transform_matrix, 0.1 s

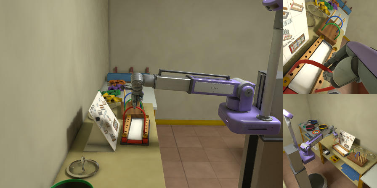R 715 10 1082, 0 0 -100, -4 -100 0, 6, tips 15 37 122, 23 58 122, 6 57 123, -8 28 64, -17 31 56. Base. Camera 713 1623 1659, -2 -96 -29, -100 2 2
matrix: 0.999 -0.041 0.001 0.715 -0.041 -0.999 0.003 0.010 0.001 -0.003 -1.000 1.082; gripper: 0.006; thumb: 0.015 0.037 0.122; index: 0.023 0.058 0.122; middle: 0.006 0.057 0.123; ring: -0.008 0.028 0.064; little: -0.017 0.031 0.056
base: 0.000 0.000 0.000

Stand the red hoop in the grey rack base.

matrix: 0.999 -0.032 -0.002 0.712 -0.032 -0.999 -0.024 0.010 -0.001 0.024 -1.000 1.080; gripper: 0.000; thumb: 0.015 0.051 0.117; index: 0.022 0.052 0.120; middle: 0.006 0.048 0.119; ring: -0.008 0.029 0.063; little: -0.017 0.031 0.057
